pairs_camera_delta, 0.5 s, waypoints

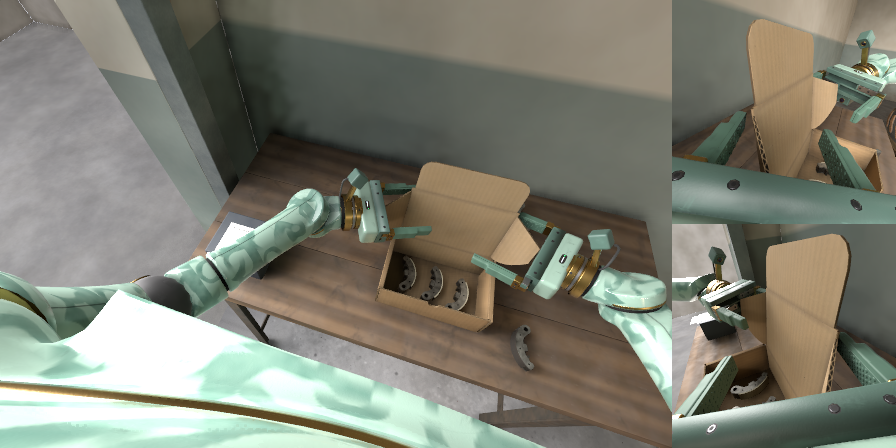R 292 24 595, -75 -44 49, 63 -70 34, 110. L 160 -28 627, 99 -4 15, 11 88 -45, 82. Base. Head 19 57. Camera 684, 0 -54 -84

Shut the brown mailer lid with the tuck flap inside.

R: position x=-57 y=+0 z=-15 rotation rx=+5.4 ry=-8.7 rz=-1.5 grip=+1 | L: position x=+42 y=+28 z=-32 rotation rx=+0.3 ry=+7.5 rz=+4.1 | base forward=+0 left=+0 turn_left=+0.0
